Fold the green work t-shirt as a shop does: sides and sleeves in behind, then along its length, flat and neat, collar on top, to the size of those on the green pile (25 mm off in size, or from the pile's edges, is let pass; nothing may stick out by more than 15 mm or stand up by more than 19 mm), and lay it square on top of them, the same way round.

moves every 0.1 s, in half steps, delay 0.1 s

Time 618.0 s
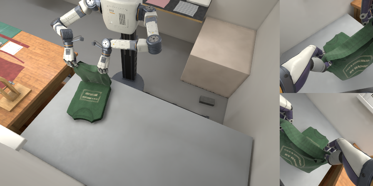C557 R391749470510599506495507400000t514549621i527555625m502559627r487551622l472552610e345729556 L440755462493599509529493595000t527458623i522439627m504448624r488452621l472451609e532690465

R495514472502500498500 L495516474
R495516474504500498500 L495514474504500500500
R495516474 L495514476
R495516476502500500500 L497516478502500500500
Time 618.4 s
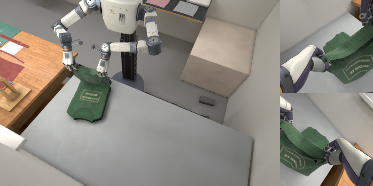C557 R389752465511599509495509401000t514549621i527555625m502559627r487551622l472552610e347730552 L439758456493599512529491595000t527458623i522439627m504448624r488452621l472451609e531692465

R497516478 L497516480502500500500
R497516480502500500500 L497516480e496504500
R497514482502500500500 L495514482502500500500e494502500
R495514482502500500500 L498514484e496504500
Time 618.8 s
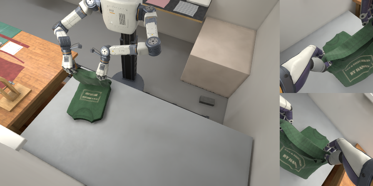C557 R389755460511599510495511401000t514549621i527555625m502559627r487551622l472552610e349731550 L438761452493599513529490595000t527458623i522439627m504448624r488452621l472451609e530694465

R496514484 L498514486502500500500e498508500
R498512486502500500500 L498510488502500500500e498506500
L500504492e498502500
R500502498
